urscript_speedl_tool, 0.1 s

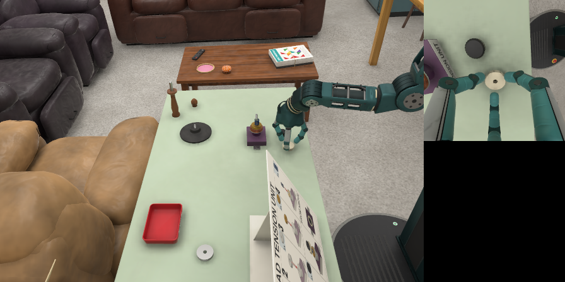R 212 816 934, 0 100 0, 68 0 -73, 41, tips 0 -28 152, 25 15 152, -26 15 152. Base. Camera 844, -5 65 76, 100 7 0

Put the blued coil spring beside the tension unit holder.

speedl(in_tool([-0.011, -0.094, -0.149, 0.09, -0.02, 0.18]), a=5)
rq_move(173)
set_thumb([0.000, -0.010, 0.000])
set_index([0.000, 0.000, 0.000])
set_middle([0.000, 0.000, 0.000])
set_base([0.000, 0.000, 0.00])
